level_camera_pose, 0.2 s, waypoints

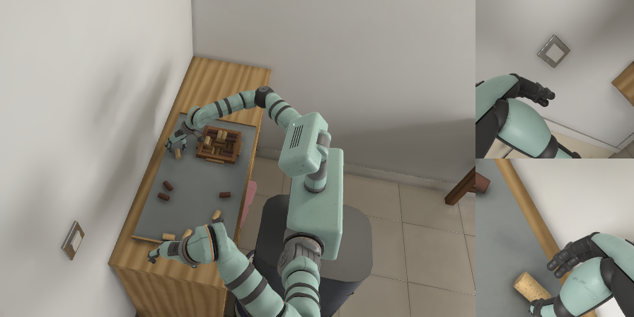R -178 1315 1036, 1 100 0, -98 1 -21, 39, tips 12 14 105, 18 65 105, 4 65 106. L -98 912 366, 0 100 0, 98 0 -18, 81, tips 13 10 103, 18 -89 104, 3 -90 105. Base. Camera 1367, 5 80 60, 100 -7 0
R455829509501600500402501479039t500500500i500500500m500500500 L476728341500600500598500482081t500500500i500500500m500500500 B500500500

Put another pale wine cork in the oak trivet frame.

R455831509500600500402500479030t500507500i500495500m500494500
